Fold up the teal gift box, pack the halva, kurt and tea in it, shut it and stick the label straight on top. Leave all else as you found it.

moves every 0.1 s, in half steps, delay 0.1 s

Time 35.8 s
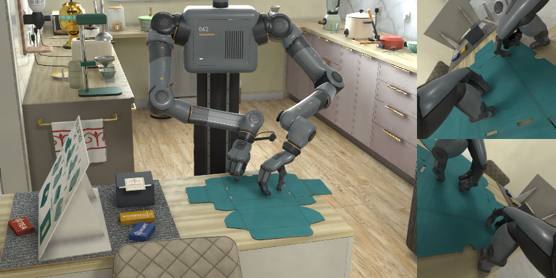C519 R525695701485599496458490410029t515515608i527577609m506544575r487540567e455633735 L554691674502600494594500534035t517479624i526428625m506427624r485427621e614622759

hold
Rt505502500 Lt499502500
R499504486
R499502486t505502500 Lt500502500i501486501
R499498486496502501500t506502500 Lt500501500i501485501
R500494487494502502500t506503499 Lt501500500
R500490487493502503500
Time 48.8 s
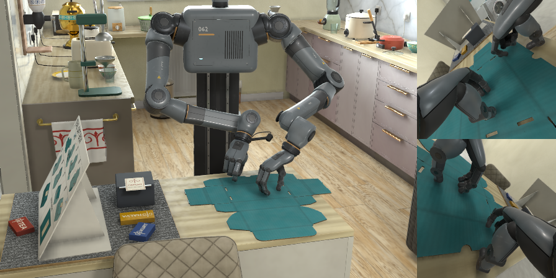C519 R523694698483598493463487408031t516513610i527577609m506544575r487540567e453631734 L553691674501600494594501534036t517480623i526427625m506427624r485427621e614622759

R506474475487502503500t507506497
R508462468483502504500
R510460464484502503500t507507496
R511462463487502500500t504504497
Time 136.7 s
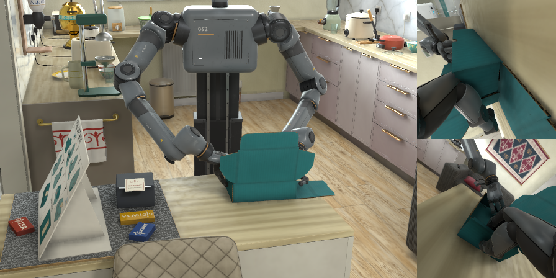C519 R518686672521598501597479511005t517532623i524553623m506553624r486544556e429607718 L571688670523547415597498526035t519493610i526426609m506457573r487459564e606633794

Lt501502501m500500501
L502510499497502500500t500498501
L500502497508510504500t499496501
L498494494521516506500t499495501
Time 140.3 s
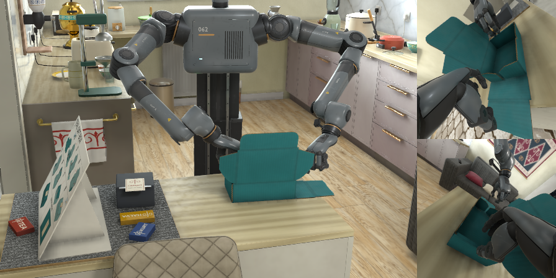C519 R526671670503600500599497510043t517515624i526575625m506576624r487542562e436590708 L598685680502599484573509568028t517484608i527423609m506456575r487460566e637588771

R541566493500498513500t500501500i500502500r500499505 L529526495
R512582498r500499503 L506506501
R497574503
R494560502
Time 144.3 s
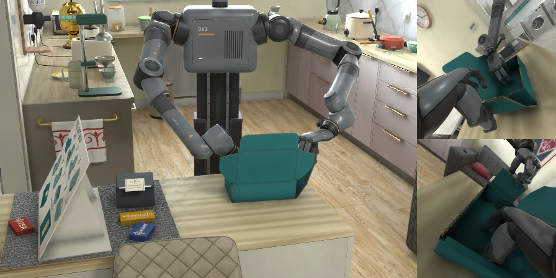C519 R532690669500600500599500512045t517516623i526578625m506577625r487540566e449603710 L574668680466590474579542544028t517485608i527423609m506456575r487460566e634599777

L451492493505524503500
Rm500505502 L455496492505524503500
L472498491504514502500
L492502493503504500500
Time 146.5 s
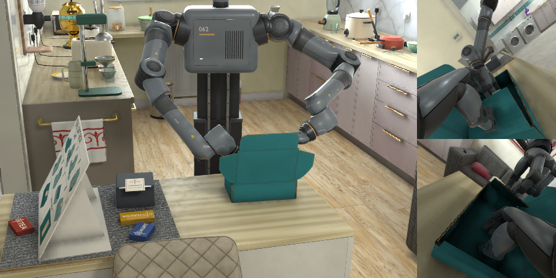C519 R533691670499600500599501511031t518527622i526575624m506573624r487540564e450603710 L554670678464593488588538529028t517484608i527423609m506456575r487460566e629604762

Rt499484501m500505501 L505498496500500497500
Rt499485501i500502501
Rt499489501i500502502m500504502 L501504494
R499504496500500500500m500504502 Lt500501500
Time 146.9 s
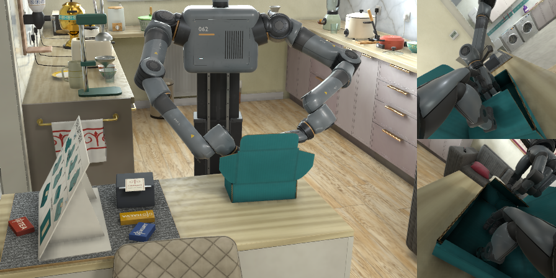C519 R533691670499600500599501511046t517514623i526577624m506576624r487540567e449603710 L555669678466593488589536529027t517484608i527423609m506456575r487460566e629603762

Rt499495500
Rt500505500 L499502496t500501501
Rt501508500i500500499
Rm500502500
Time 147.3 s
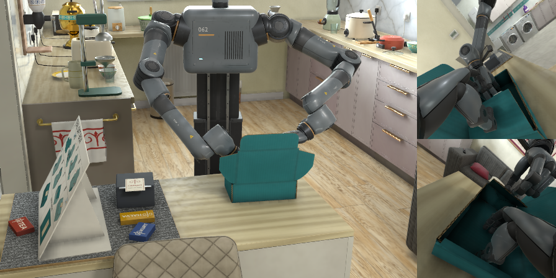C519 R533690669500600500599500511050t516512624i526578626m506578625r487540567e449603710 L554669678466593488589536529028t517485608i527423609m506456575r487460566e629603762

R500510500500500503500 L508496501
R498522501499500506500t500503500i500499500 L531480503500498500500
R494532502498500507500 L553466509500496500500
Rm500502501 L564460510501496502500
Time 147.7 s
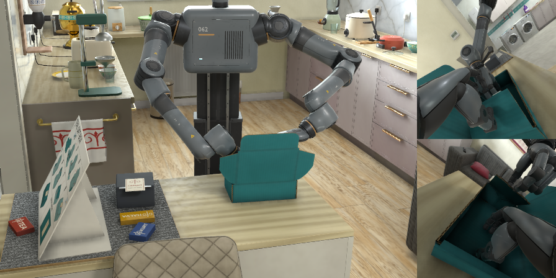C519 R533691669499600500599501511047t517514624i526577624m506577624r487540567e450602710 L561664679466593488588536531028t517485608i527423609m506456575r487460566e632599766

Rt500505499 L566464509501494502500
L570474508503490497500
Rt501506499 L576484508503486495500t500499499e519450533
R491532502 L578492511505484493500e516448533
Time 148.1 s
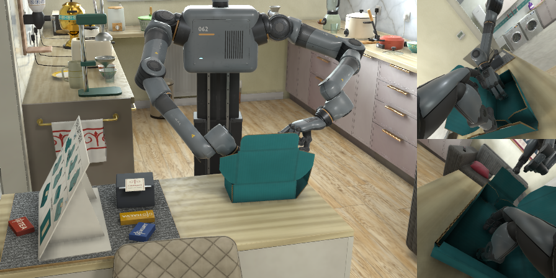C519 R533691669499600500599501511044t516516623i526576624m506577624r487540567e450603710 L576658682469594486586534538028t517485608i527423609m506456575r487460566e637590774

L580500513505482493500e513452536
L581508512505482493500e509458531
Rt501503500i500501501m500503502 L581514512503480495500
L580518513503480495500
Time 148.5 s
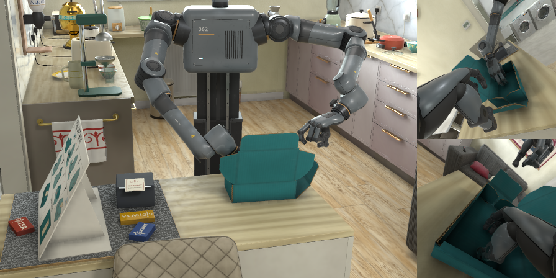C519 R533691669499600500599501511043t517517623i526576624m506577624r487540567e450603710 L594658686476596484581529551028t517484608i527423609m506456575r487460566e639581781

L570518513503482495500
L539512504
hold
Ri500502501 L501504494502500499500
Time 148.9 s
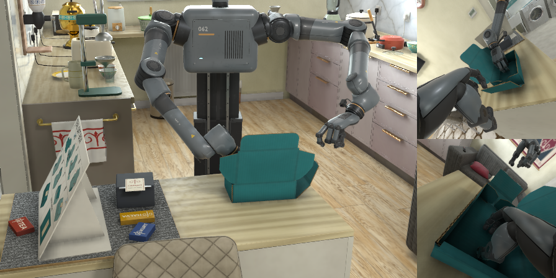C519 R533691669500600500599501511042t517518623i526576624m506576624r487540567e450603710 L604660689479596484577527558028t517484608i527423609m506456575r487460566e639578784

Rt501501501m500504502
L501502494
hold
Ri500502501
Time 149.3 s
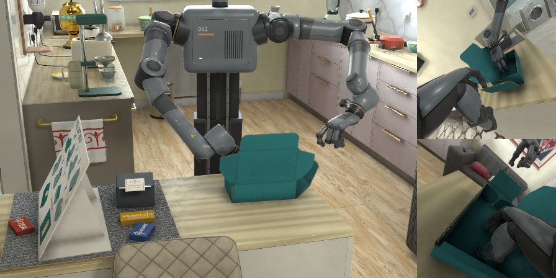C519 R533690669499600500599501511041t517518624i526576625m506576625r487540567e450602710 L603660689480597484577526558028t517484608i527423609m506456575r487460566e639578784

Rt500499500m500504501
Ri500503501 L499502493
Rm500505501
hold
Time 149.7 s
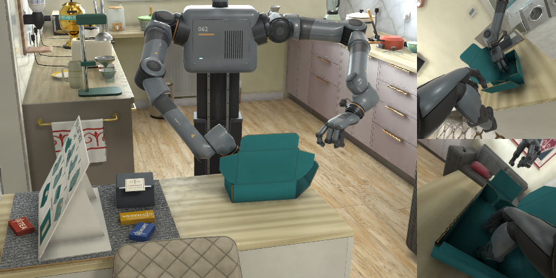C519 R533690669499600500599501511042t517518624i526576625m506577625r487540567e450603710 L603660689480597484577526558028t517484608i527423609m506456575r487460566e639578784

Rt500498500 L502504496
Ri500503501
Lt500501502i500498503m500500502
Rt500497500i500504501 Lt500506509i501491511m500498516
Lt500516514i501480515m500484536
Lt500523513i502475511m500453546
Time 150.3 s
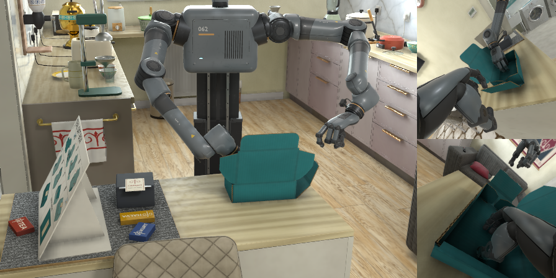C519 R533690669500600500599500511042t517518624i526576625m506577625r487540567e450603710 L603660689480597484577526558034t517487613i527417616m506456584r487460566e639578784

Rt500497500 Lt500522506i501484505m500441533
Lt500514500m500457513
Rt500497500i500505500 Li500497499m500475501
hold
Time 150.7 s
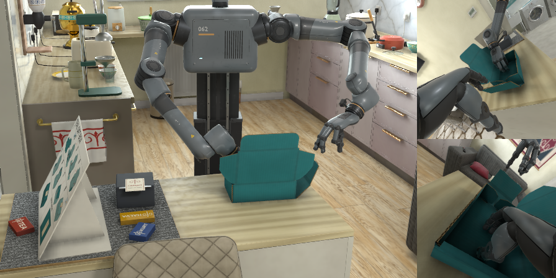C519 R533690669500600500599500511044t517516623i526576625m506577625r487540567e450603710 L603660689480597484577526558096t517511622i529397624m506400625r487460566e639578784

hold
hold
Rm500504502 L507526512501498502500t500489502i499509502m500506500
L510548525501496502500t500483502i499515502m500511500
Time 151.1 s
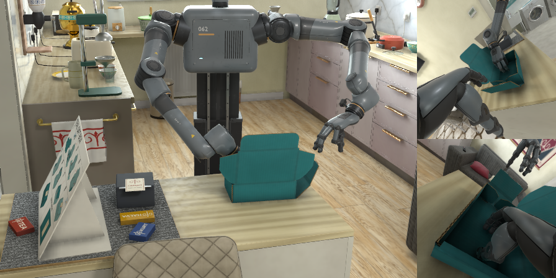C519 R533691669499600500599501511044t517516623i526577624m506577624r487540567e450603710 L604662690479597484577526558096t517511622i529395624m506394625r487460566e639578785

Ri500505501 L495550519500494500500t500483501i499515501m500512500
L478542505498496501500t500488500i499510500m500512500
Rt500498501 L464536493498500504500t500489500i499509500m500512500e498524494
Ri500505502 L457528485495502507500t500491500i499510500m500512500
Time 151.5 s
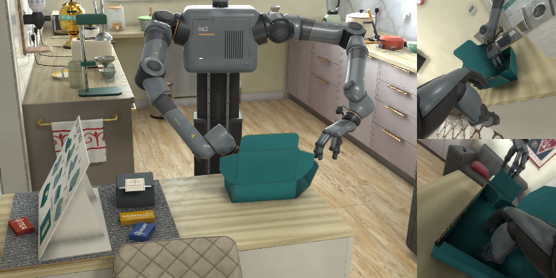C519 R533691669499600499599501511044t517516623i526576624m506577624r487540567e450603710 L599671693478596482575528560065t517492624i527412625m506410625r487460566e638583786

L457522481490506513500t500491500i499510500m500512500
Rm500504502 L458518483486510521500i500499500m500501500
L459514481486514524500t501482497i500504499m500506498r500500498
L461512480484516525500t502468492i499512498m500513497r500500497
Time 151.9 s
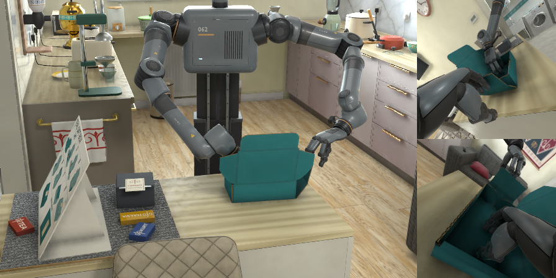C519 R533690669499600500599501511044t517516624i526576625m506577625r487540567e450603710 L589674690464590476574544551046t517481623i527419625m506418624r487460566e635598786

Rt500499500i501506501 L460508479484518525500t503464488i499518496m500518495
L460508479484518525500t499513502i500500501m500500501r500500502
L460510479488522523500i501492502
Ri501506500 L456510477492526519500i501488502e469544448
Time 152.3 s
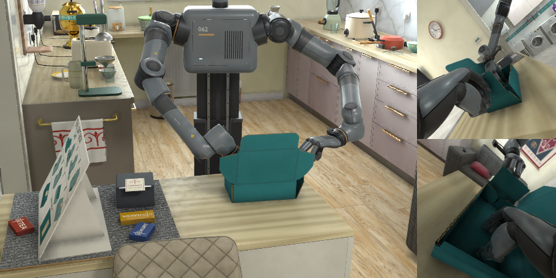C519 R533690669500600500599500511044t517516624i526576625m506577625r487540567e450603710 L580675687446579472571561536017t518463620i526430624m506429622r487460565e627614782

L454510475498526510500i501492500m500497501e476524442
L456510477502526496500i501494500e483510444
L461512480506518482500e497492458
L467514485510510471500e513476472
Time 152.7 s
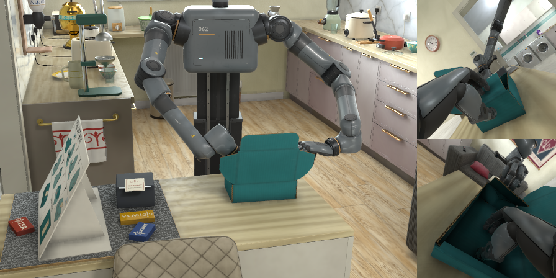C519 R533690669499600499599501511044t517516624i526576624m506577625r487540567e450602710 L569676683440579483576562520045t517483623i527420625m506424624r487460567e623616770

Rt499500500i501507501 L478514489509504467500i500501500e519468479
L485514491511502466500i500503500
Rt499500500 L489518493511500466500i500504500m500499501
Rt499500499 L491520492508500465500
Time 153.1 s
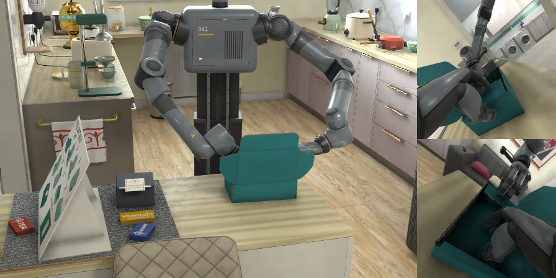C519 R533690669499600499599501511044t517516624i526577625m506577625r487540567e450602710 L566680682462592491589539522045t516484623i526422625m506423624r487460567e627609766

L491520492508500465500m500499501
L494520492508500465500
L497518493509502467500
Rt501500501m500503502 L499516493509502470500
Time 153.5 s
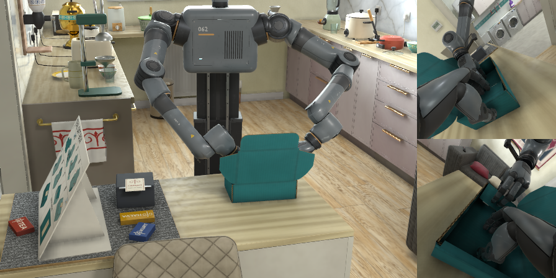C519 R533691669500600499599500511045t516516623i526577625m506578625r487540567e450603710 L565683682487599497597513523045t516484623i526423625m506422625r487460567e628603759

L502512493505500481500m500501500
L503508495502500493500
Rm500502501
Lm500502500
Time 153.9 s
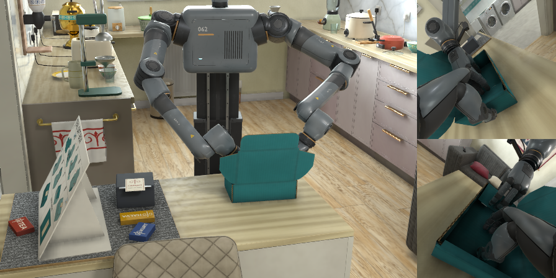C519 R533690669500600499599501511044t516517624i526577625m506578625r487540567e450603710 L565684682496600499597504523045t517484623i526423625m506422625r487460567e628602757

hold
Li499506500m500506500
Li499508501m500510501
Ri501506501m500501502 Li499516496
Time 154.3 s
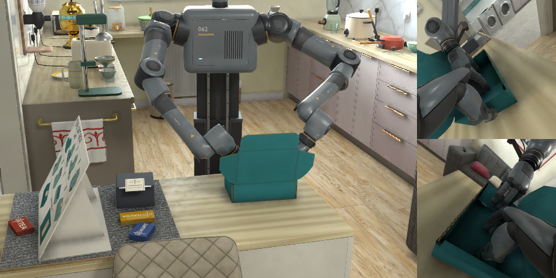C519 R533690669499600500599501511044t516517624i526577625m506578625r487540567e450603710 L565684682496600499597504523042t517484623i526427625m506424626r487460567e628603757

Li499516496m500508500
Rt501499500i500505501 Li499512497m500506499
Rm500501501 Li499506499m500505499
Li499507498m500506499
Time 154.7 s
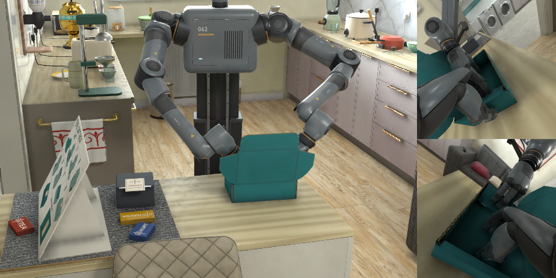C519 R533690669500600499599500511044t516516624i526577625m506577625r487540567e450603710 L565684682496600499597504523033t517484623i525437623m506432626r487460567e628603757

Rt502500500
Lm500506499
Ri501506500 Li500504499m500506499
Rm500501501 Lm500506499
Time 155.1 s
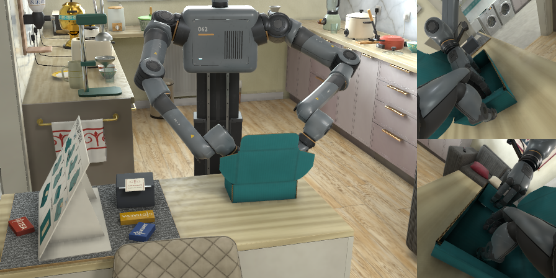C519 R533690669500600500599500511044t517516624i526577625m506577625r487540567e450603710 L565684682496600499597504523029t517484623i525440622m506436626r487460567e628603757

Lm500506499
Rt501500500 Lm500507499
hold
hold
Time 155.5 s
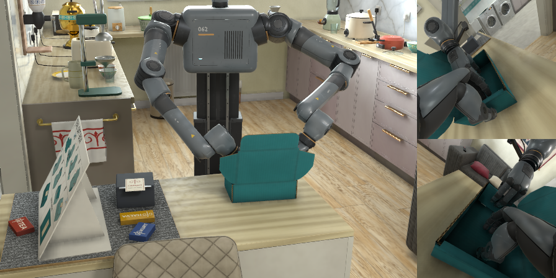C519 R533691669499600499599501511045t517516623i526577624m506577624r487540567e450603710 L565684682496600499597504523027t517483623i525441622m506438627r487460567e628603757

Li499511497m500502498
Li499515493m500514493
Rt501501500m500500501 Li499515493
Li499515492
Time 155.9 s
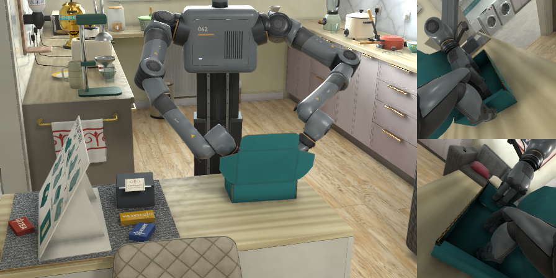C519 R533691669499600499599501511045t517516623i526577624m506577624r487540567e450603710 L565684682496600499597504523021t517484623i524448620m506445623r487460567e628603757

Ri500505501 Li499514491m500507496
Li499514491m500507496
Rm500500502 Li499513490m500507495
Lt501498500i499513490
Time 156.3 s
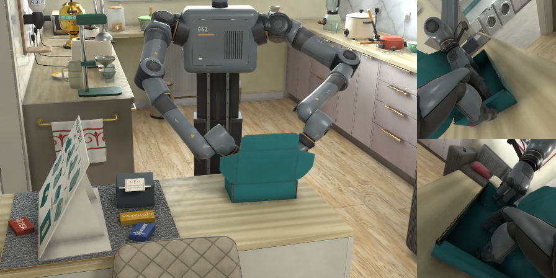C519 R533691669499600499599501511045t517516623i526577624m506578624r487540567e450603710 L564685682496600499597504523015t516485624i523456616m506452620r487460567e628603757

Lt501497500i499513490m500506495
Ri500505501 Li499513490m500505497
hold
Rm500499501
L512502496t501484498i500494504m500492505
L516500497498500504500t502468494i501488508m500498502r500500498
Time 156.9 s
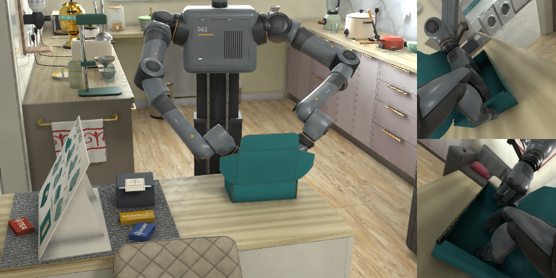C519 R533691669500600499599500511044t517516623i526577625m506578625r487540567e450603710 L564684682496600499597504523014t517485624i523457615m506453619r487460567e628603757

Ri500505501 L519500498498502510500t504456486i500495504m500506497r500500497
L513502497498502514500t505458485i499506498m500515491
Rt500501500 L510502497498500514500t505460484i499514494m500520489r500500497e503500507
L512500498499500511500i499516493m500522488r500500497
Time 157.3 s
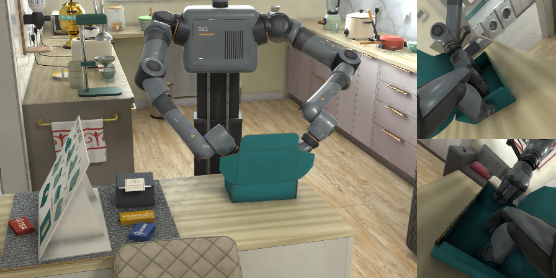C519 R533691669500600500599500511044t517516623i526576625m506576625r487540567e450603710 L567684683487599497597514522011t516474623i524447621m506445624r487460563e629603760

L514500499499502511500
L514500499498500514500r500500497
Ri501506501 L517498499499500511500
Rt499501501 L514498499499500506500t505464485i499518491m500523486r500499497
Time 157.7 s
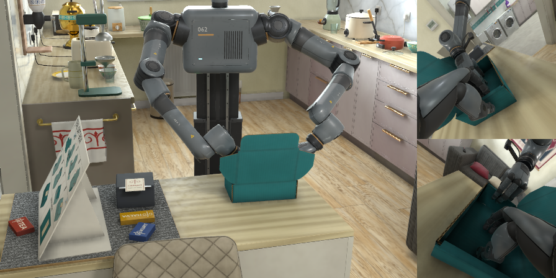C519 R533691669500600500599500511044t517517623i526577625m506577625r487540567e450603710 L567683683478597495595523520011t516473623i524446623m506445625r487460560e629605762

hold
hold
R494534502 L513500497i498520489m500524484r500499498
Rt499499500m500498501
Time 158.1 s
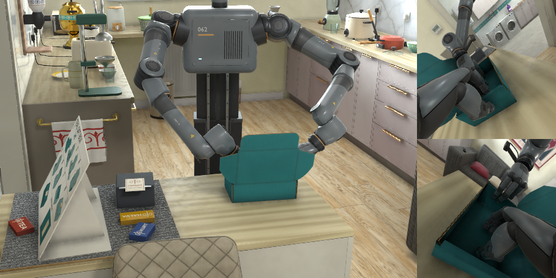C519 R533690669499600500599501511043t517518624i526577625m506578625r487540567e450602710 L567683683476597495595525520011t516472623i524445623m506444625r487459558e628605762

L513498497500500500500
L514496499499498511500
Rt499499500 L517496499496498521500
L517494499494500525500t506466486r500499500
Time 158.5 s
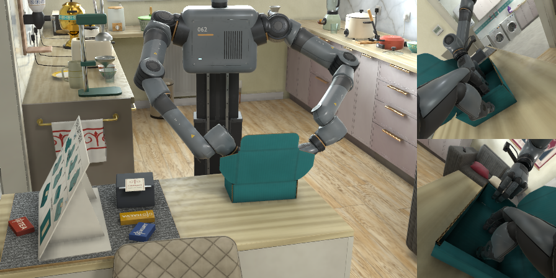C519 R533690669499600500599501511043t517517624i526576625m506577625r487540567e450602710 L567683683468595493592533520011t516472623i524445623m506444625r487458556e628607764

L517492499493500526500
R491534502t498499500 L514490499494500528500i498522488m500525483
Rt498499499 L514490499496500527500
L512488498497500518500
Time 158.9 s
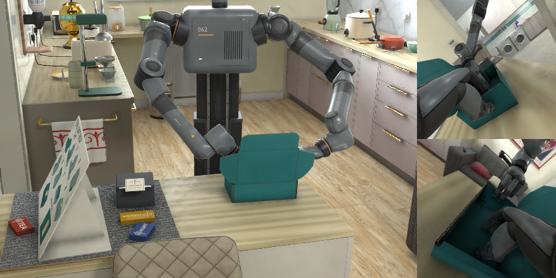C519 R533690669499600500599501511043t517517624i526576625m506577625r487540567e450602710 L568683683451586490584550518011t516472623i524444624m506444626r486457556e624614766

Ri501507500 L510488497499500506500t505462482i499516492m500522486
L507490497501500492500
L505490496502500480500e520466496
Ri501508501 L503492495504498476500
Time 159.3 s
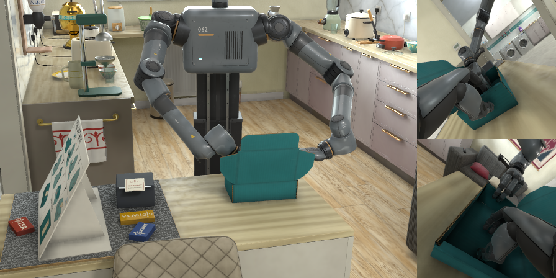C519 R533691669500600500599500511044t516516623i526576624m506576624r487540567e450603710 L568683683456589490587545518010t516470622i524443624m506443626r486457556e626611765

Rt500500501 L503494495505498478500
Rm500500501 L505494493503500485500
Rt501500501
L509494495
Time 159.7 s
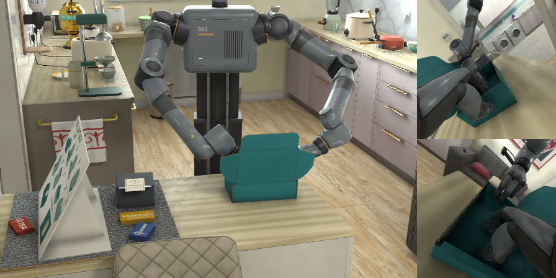C519 R533691669499600500599501511043t516517624i526577625m506577625r487540567e450602710 L568683683466594493592535519010t516470623i524444623m506443626r486457556e627608764

hold
L509494495501498502500
L510494497498498514500
Ri501508501 L513494497494500528500
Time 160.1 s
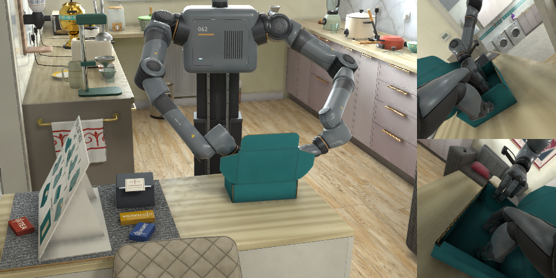C519 R533690669499600500599501511043t516517624i526577625m506577624r487540567e450602710 L568683683462592492590539519010t516470623i524444623m506443626r486457556e627609765

Rt502499500 L513494497492500535500
L513494497492500538500
L510494497491500540500
Rt502499500 L510492497492500538500t506465484
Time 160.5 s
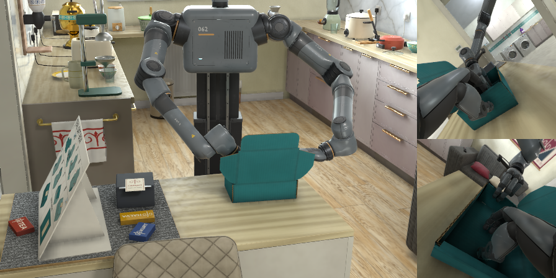C519 R533691669499600500599501512044t516517624i526577625m506577624r487540567e450603710 L569683683439578487576562516011t516469622i525441624m506442627r486457556e621618766

L505490496494500525500
L502490496498500510500
L501488494502500490500t506467485i498521491m500525484e518480503
Ri501509501 L498488494506500475500e532464505
